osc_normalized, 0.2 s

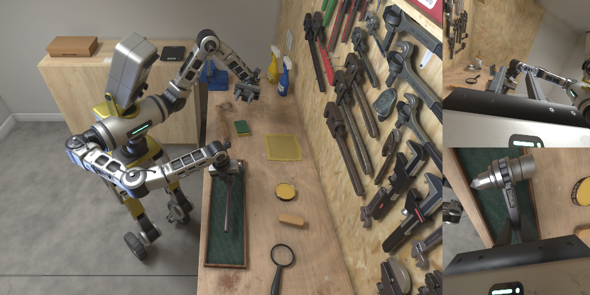R 467 157 961, 6 26 -96, 74 63 22, 19. L 341 363 1194, 48 -85 21, -88 -47 9, 42. Camera 947 -368 1878, -49 49 -71, 71 71 0

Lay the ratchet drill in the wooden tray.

[-0.005, 0.002, -0.036, 0.000, 0.000, 0.000, 1.00, 0.000, 0.000, 0.000, 0.000, 0.000, 0.000, 0.24]
